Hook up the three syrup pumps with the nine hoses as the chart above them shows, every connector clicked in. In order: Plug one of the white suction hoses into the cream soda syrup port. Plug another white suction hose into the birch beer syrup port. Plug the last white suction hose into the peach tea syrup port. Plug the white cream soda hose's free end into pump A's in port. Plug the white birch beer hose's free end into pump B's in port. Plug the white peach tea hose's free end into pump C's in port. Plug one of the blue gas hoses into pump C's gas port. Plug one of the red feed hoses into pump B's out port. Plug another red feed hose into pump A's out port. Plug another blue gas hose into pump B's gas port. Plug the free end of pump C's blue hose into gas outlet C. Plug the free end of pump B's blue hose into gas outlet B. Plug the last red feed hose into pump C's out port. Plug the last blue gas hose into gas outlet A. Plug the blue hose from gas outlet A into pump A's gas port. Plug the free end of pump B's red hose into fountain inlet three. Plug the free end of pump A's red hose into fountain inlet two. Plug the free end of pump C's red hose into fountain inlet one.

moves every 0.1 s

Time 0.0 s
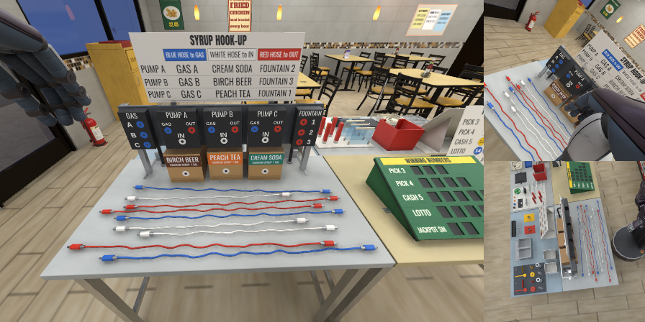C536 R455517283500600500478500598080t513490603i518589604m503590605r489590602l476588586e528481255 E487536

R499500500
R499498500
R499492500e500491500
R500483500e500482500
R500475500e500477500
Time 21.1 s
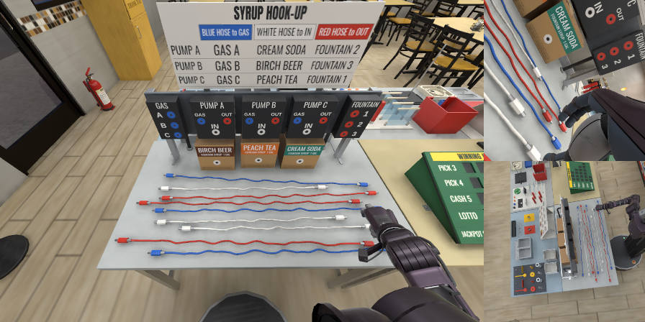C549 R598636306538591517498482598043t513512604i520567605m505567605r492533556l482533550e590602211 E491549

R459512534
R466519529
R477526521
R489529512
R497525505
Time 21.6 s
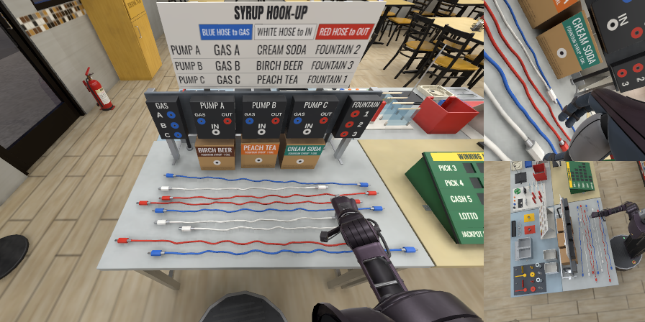C549 R583645320539591517498483598043t513512604i520567605m505567605r492533556l482533550e581615224 E491549

R500516501
hold
hold
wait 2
R500500500
R500499500
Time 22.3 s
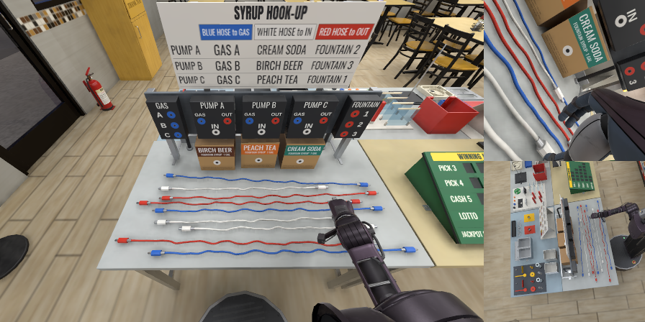C549 R583651320538591517498482598043t513512604i520567605m505567605r492533556l482533550e580615224 E491549

R500499500
hold
hold
R501485498
R505472494
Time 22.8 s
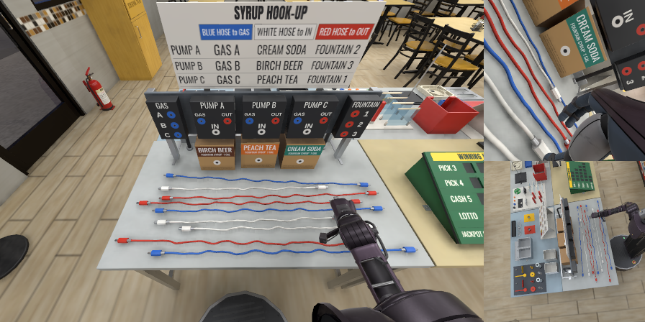C549 R584647320538591517498482598043t513512604i520567605m505567605r492533556l482533550e581615224 E491549

R518468482
R532473468
R540479460
R541483459
R534486466
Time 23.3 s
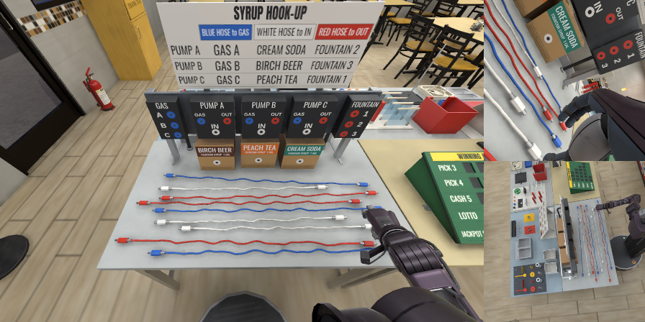C549 R601635303538591517497482598043t513512604i520567605m505567605r492533556l482533550e591599208 E491549

R524489476
R513493487
hold
R500500500
hold
hold
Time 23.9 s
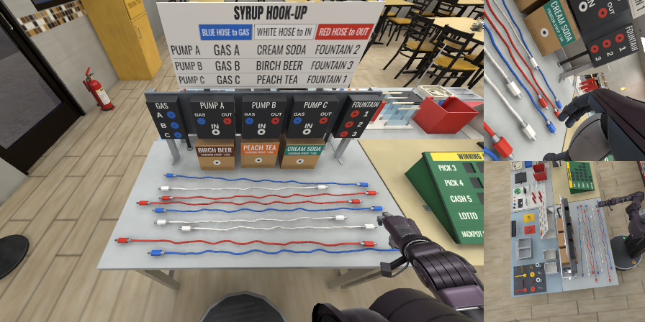C549 R606633298538591517498482598043t513512604i520567605m505567605r492533556l482533550e593591201 E491549

hold
hold
hold
R498500501
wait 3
R492503509
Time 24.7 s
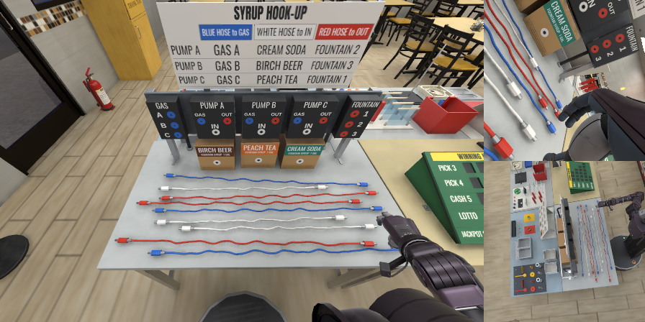C549 R606633298538591517498482598043t513512604i520567605m505567605r492533556l482533550e593592201 E491549

R484507519
R474509528
R466509532
R460509534
R459511534
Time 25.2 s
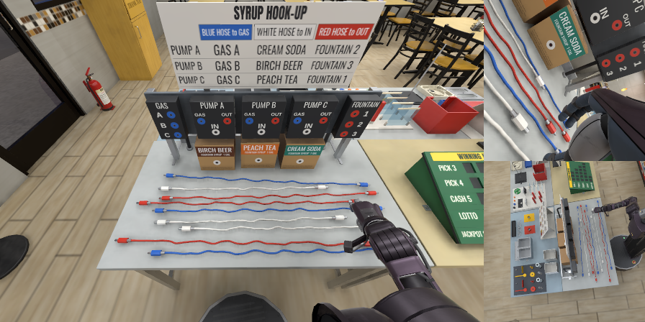C549 R591638313539591517498483598043t513512604i520567605m505567605r492533556l482533550e589605215 E491549

R467518529
R477526522
R489529511
R497526504
R500515500
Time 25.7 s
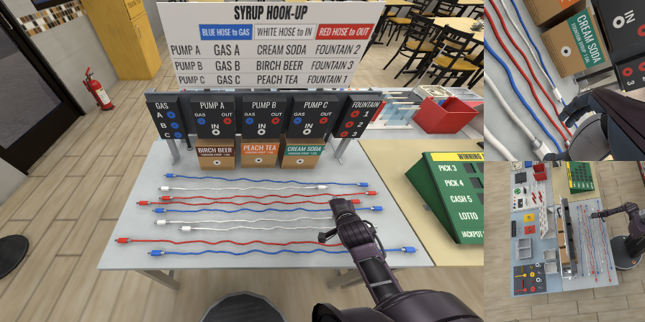C549 R583650320538591517498483598043t513512604i520567605m505567605r492533556l482533550e581615224 E491549

R500506500500500500500
hold
hold
hold
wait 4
R501485498
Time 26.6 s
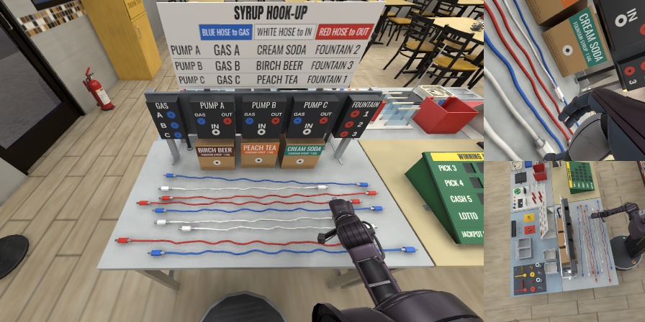C549 R583650320538591517498483598043t513512604i520567605m505567605r492533556l482533550e580615224 E491549

R505471494
R518468481
R532474468
R541479460
R541482460
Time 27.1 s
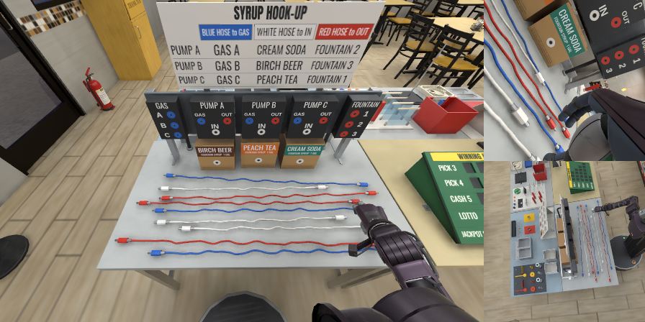C549 R595638309538591517498482598043t513512604i520567605m505567605r492533556l482533550e590603213 E491549

R534485466
R524489475
R513494486
hold
hold
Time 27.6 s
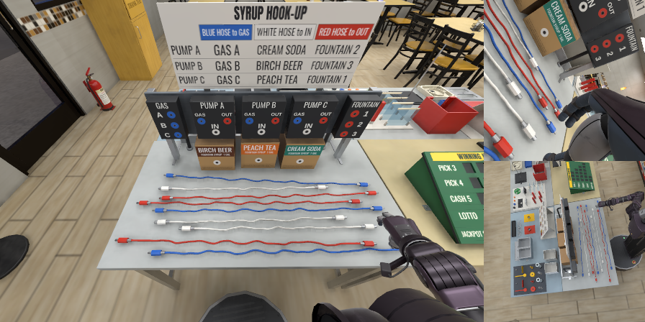C549 R606633298538591517498482598043t513512604i520567605m505567605r492533556l482533550e593591201 E491549

hold
hold
hold
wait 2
R491504510
R483507519
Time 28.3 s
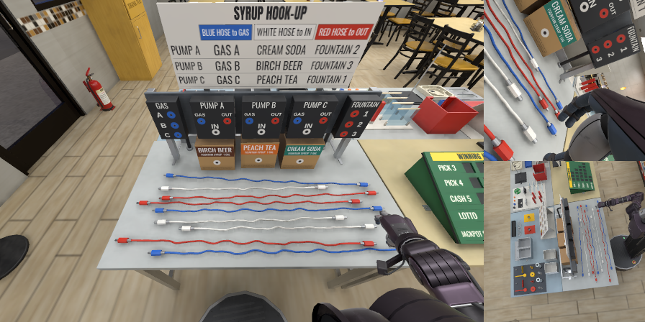C548 R604634300538591517498482598043t513512604i520567605m505567605r492533556l482533550e593593202 E491549

R473509528
R467508532
R460509535
R459511534
R466519529
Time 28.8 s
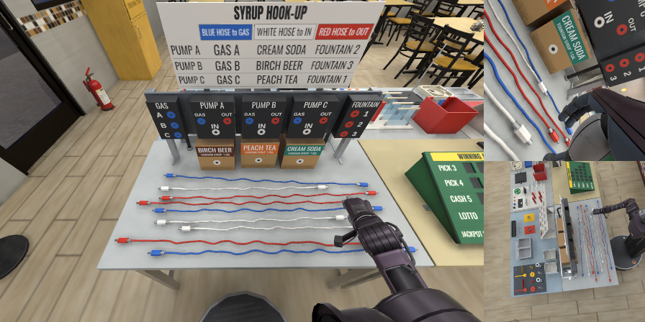C549 R587639316539591517498483598043t513512604i520567605m505567605r492533556l482533550e587609219 E491549

R477526521
R489529512
R497525504
R501516500
hold
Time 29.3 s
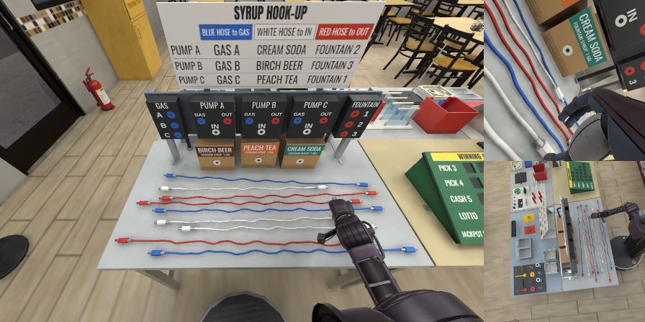C549 R583651320538591517498483598043t513512604i520567605m505567605r492533556l482533550e580615224 E491549

hold
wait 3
R500499500
hold
hold
hold
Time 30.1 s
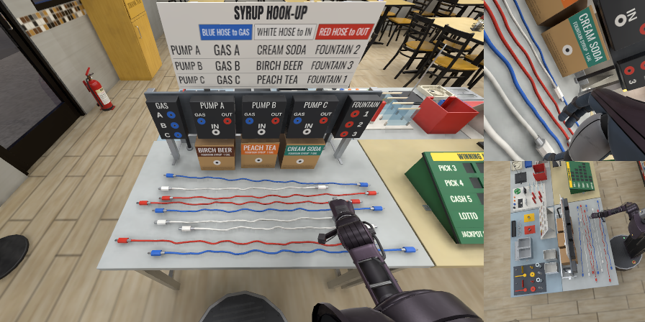C549 R584651320538591517498483598043t513512604i520567605m505567605r492533556l482533550e581615224 E491549

R500485499
R504471495
R518468482
R533474468
R541479460
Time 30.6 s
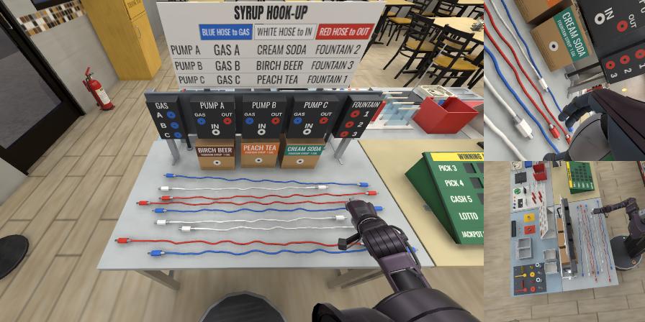C549 R593639311538591517498483598043t513512604i520567605m505567605r492533556l482533550e588607217 E491549

R540482460
R533486466
R524489475e504475474
R513494487e500489486
hold
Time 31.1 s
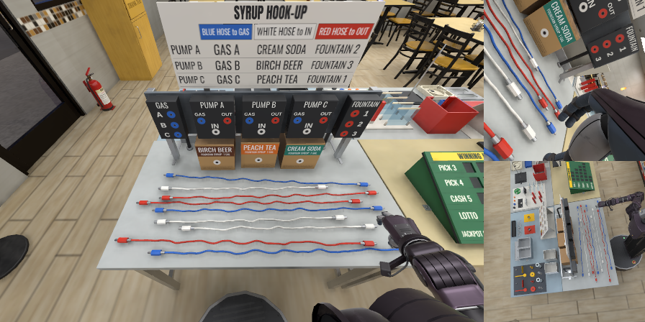C549 R606633298538591517498482598043t513512604i520567605m505567605r492533556l482533550e593592201 E491549

hold
R499500501
hold
R495501505
R488505513
R479507523
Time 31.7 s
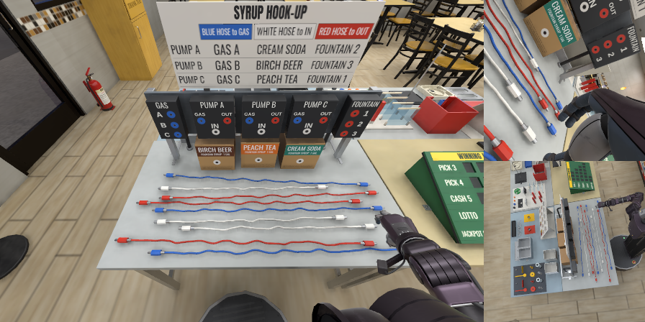C549 R605633299539591517498483598043t513512604i520567605m505567605r492533556l482533550e592594203 E491549

R470509530
R463509533
R458510535
R462515532
R472523526
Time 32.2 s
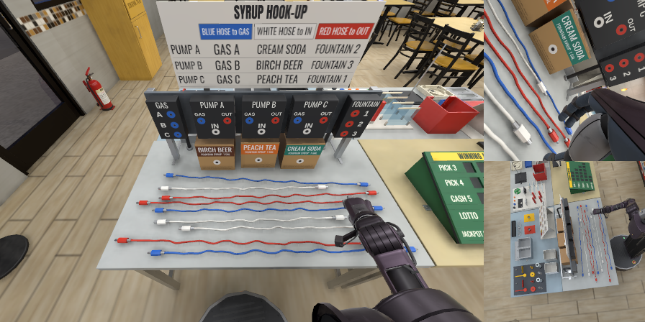C549 R587639316539591517498483598043t513512604i520567605m505567605r492533556l482533550e586610221 E491549

R484528517
R494527508
R499520502
R500510499
R499503499
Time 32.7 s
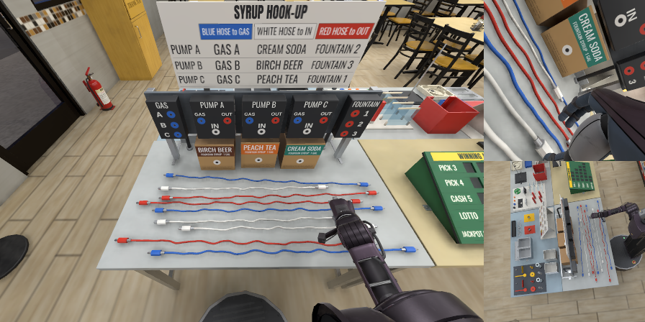C549 R583650320539591517498483598043t513512604i520567605m505567605r492533556l482533550e580615224 E491549

R499500500
hold
R500501501t500505500i500495500m500495500
R503508502
R507516503t500505500i500495500m500495500
R508519504t500504500i500495500m500495500
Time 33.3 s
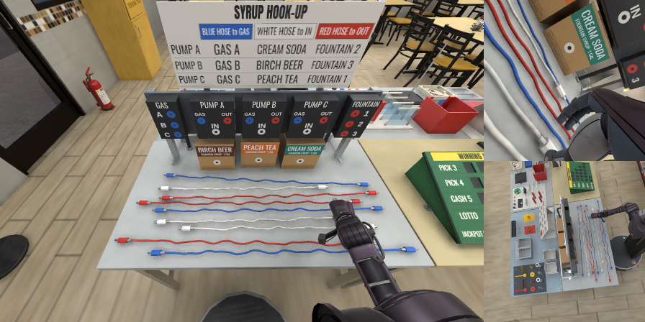C549 R585653321538591517498483598033t513516604i520562605m505562605r492533556l482533550e580616225 E491549

R507518503t500504500i500495500m500496500
R505515503t500504500i500495500m500496500
R503511502t500504500i500495500m500496500
R501506501t499504500i500495500m500496500
Rt500504500i500495500m500496500
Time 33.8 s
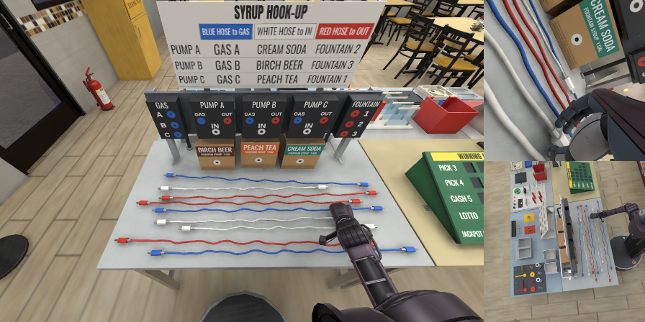C549 R588660322538591517498482598022t512521604i520555605m505556605r492533556l482533550e579616226 E491549

Rt501504500i500495500m500496500
R500502501t501504500i500495500m500496500
Rt501504500i500495500m500495500
Rt501499500i500494500m500501500
Rt502504499i500498499m500498499
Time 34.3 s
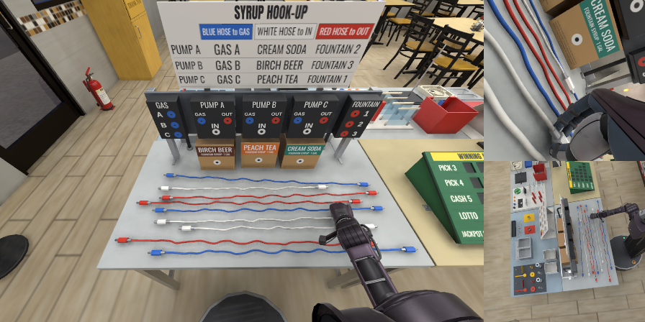C549 R588660322538591517498482598013t511524605i520548606m505552606r492533556l482533550e579616226 E491549

Rt503511497i499496498m500495498r500500498l500501498
Rt503518494i498494496m500492496l501500498
R500493500499498499500t503518494i498492497r500500497l501500498
R499479500499496498500m499491497l501500498
R498468502497489496500t503514496i499493498m499493498r500500498
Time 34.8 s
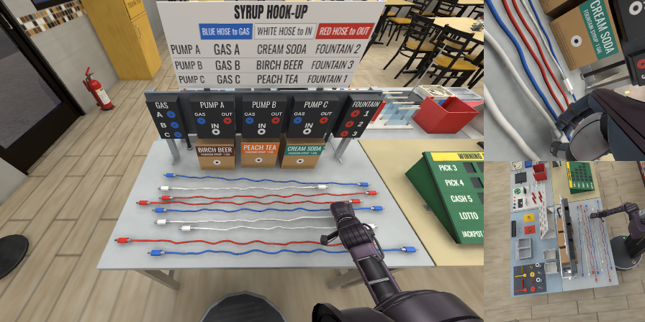C549 R588659322539591517496483599010t512527604i520548605m506551605r492533553l483533548e582615226 E491549

R494467505494480494500t502511497i499494498m499494498r500500498l500500498
R490473512492474492500t502512496i499493497m500494497r500500498l500500498
R485482521491472491500t501514496i498492497m500493497r500500498
R480490526491471491500t501516495r500500498l500501498
R478494529491471491500t502517494i498492497m500492497r500500498
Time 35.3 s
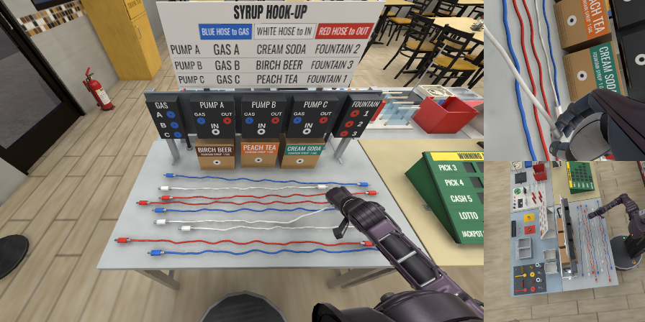C549 R582645330543587523454499589010t512526604i520548605m505551605r492533550l482533545e601599239 E491549

R478495530491471491500t502517494r500501498
R478496531491471491500l500501499
R479498531491471491500
R478499532492471491500
R478500532492471492500m499492496r500501499
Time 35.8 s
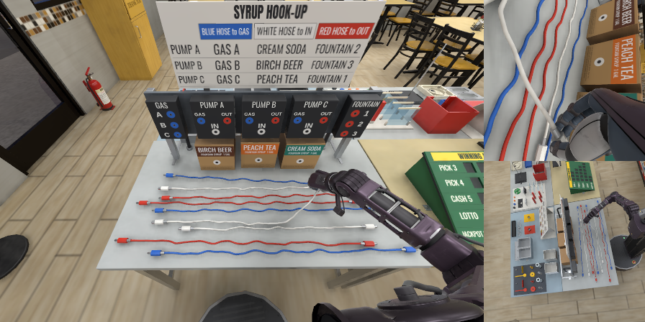C549 R572644345544584532419522554010t512527604i520548605m506551605r492534548l482535543e603590263 E491549

R479501532491471492500
R482504533491471491500
R486509533492471491500
R491510532493474492500
R496508531495481494500t501516495r499501499
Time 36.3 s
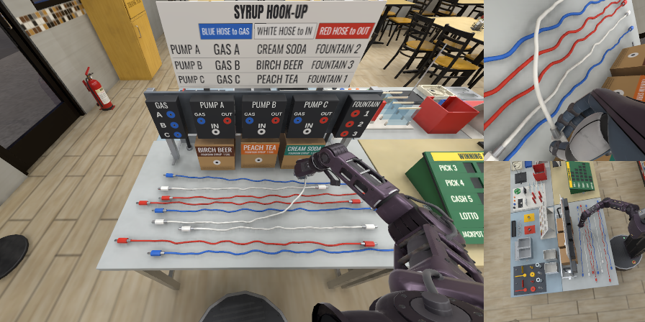C549 R565648362538584539408539506010t512527604i520548605m505551605r492535547l482535543e589592284 E491549

R498505524497488496500
hold
hold
Rt500511497i499494498m500495498r500501500
R500499499
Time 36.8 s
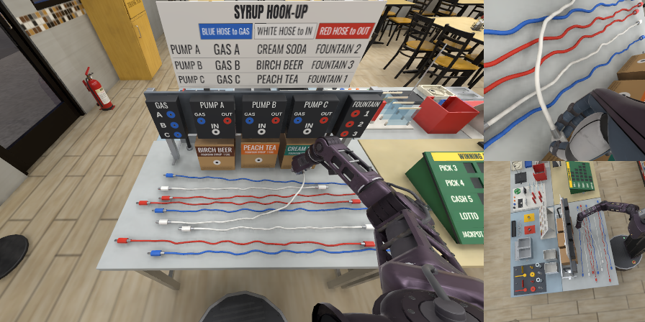C549 R564649368537584541409542495010t512526604i520548605m505550605r491536547l482535543e583592291 E491549

Rt499512496
hold
hold
hold
R499498501501499500500
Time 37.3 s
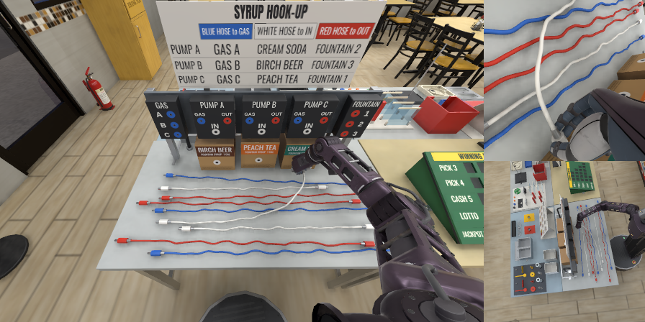C549 R564649368537584541409542495010t511526604i520548605m505551605r491536547l482535543e583592291 E491549

R499498503502497500500
R499498504
R499498504
R499498505
R499499505
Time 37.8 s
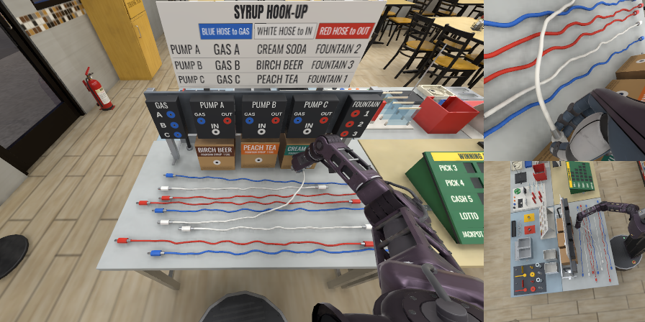C549 R564649371536583543410542494010t511526604i520548605m505551605r491536547l482535543e581591292 E491549

R499499506
R499499507
Rm500494497
Rt500513496i498492497m500493497
Rt500515495i498491497m500492497
